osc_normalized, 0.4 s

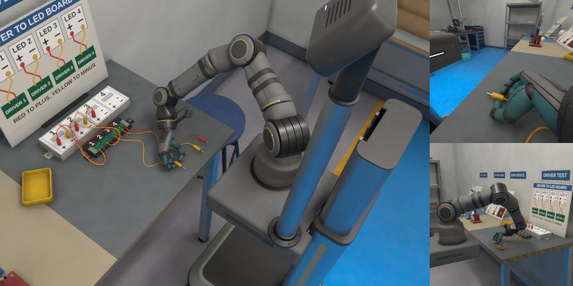R 337 104 3, -67 0 -74, -1 100 0, 11, tips 14 23 90, 14 56 92, 6 37 62. Base. Camera -154 730 1117, 32 -54 -78, -81 -58 7

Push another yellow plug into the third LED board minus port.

[-0.002, -0.004, -0.014, 0.000, 0.000, 0.000, 0.74, 0.000, 0.000, 0.000, 0.000, 0.000, 0.000, 0.000, 0.000, 0.000, 0.000, 0.000, 0.000]
